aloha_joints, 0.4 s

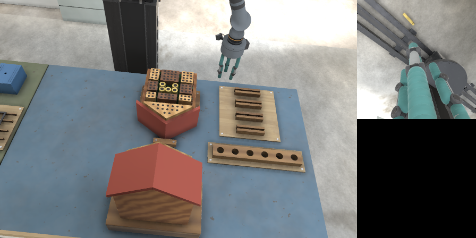R joints -33 -57 91 67 -8 25 0, 195 490 690, 1 0 -100, 100 -9 1, 46. Torso joints 851. Base. Camera 1179 281 1666, -58 0 -81, -8 100 6
[-0.570, -1.002, 1.587, 1.175, -0.141, 0.442, 0.004, 0.36, 0.851, 0.000, 0.000, 0.000]

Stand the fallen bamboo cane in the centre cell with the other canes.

[-0.569, -1.005, 1.585, 1.176, -0.142, 0.442, 0.006, 0.36, 0.807, 0.000, 0.000, 0.000]
